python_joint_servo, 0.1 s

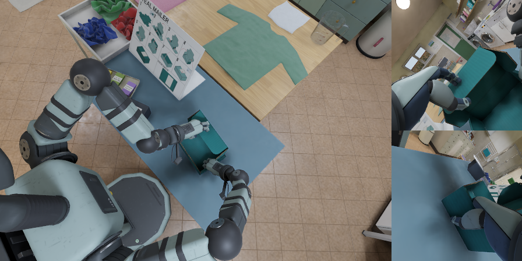R joints 112 19 14 83 -22 -43 -100, 492 -139 873, 1 4 -100, -23 97 4, 3, tips 12 43 102, 17 60 104, 4 57 103, -10 56 102. L joints 131 2 57 116 61 35 16, 520 -8 1048, 41 -5 -91, -90 12 -42, 40, tips 13 -13 104, 20 -63 105, 5 -66 105, -8 -34 55. Torso joints 746. Base. Camera 310 -179 1814, 25 23 -94, 79 -61 6
right.servo_j([1.959, 0.337, 0.237, 1.446, -0.391, -0.759, -1.748])
right.gripper.move(0.003)
right.move_thumb(0.012, 0.043, 0.102)
right.move_index(0.017, 0.060, 0.104)
right.move_middle(0.004, 0.057, 0.103)
right.move_ring(-0.010, 0.056, 0.102)
left.servo_j([2.289, 0.033, 0.992, 2.030, 1.057, 0.615, 0.276])
left.gripper.move(0.040)
left.move_thumb(0.013, -0.013, 0.104)
left.move_index(0.020, -0.063, 0.105)
left.move_middle(0.005, -0.066, 0.105)
left.move_ring(-0.008, -0.034, 0.055)
torso.move(0.746)
base.move(0.000, 0.000, 0.000)

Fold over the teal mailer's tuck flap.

right.servo_j([1.920, 0.330, 0.234, 1.426, -0.386, -0.755, -1.754])
right.gripper.move(0.000)
right.move_thumb(0.018, 0.070, 0.084)
right.move_index(0.017, 0.043, 0.101)
right.move_middle(0.003, 0.052, 0.103)
left.servo_j([2.278, 0.016, 0.988, 2.058, 1.077, 0.624, 0.324])
left.gripper.move(0.039)
left.move_index(0.020, -0.066, 0.105)
left.move_middle(0.005, -0.063, 0.105)
left.move_ring(-0.008, -0.034, 0.056)
torso.move(0.745)
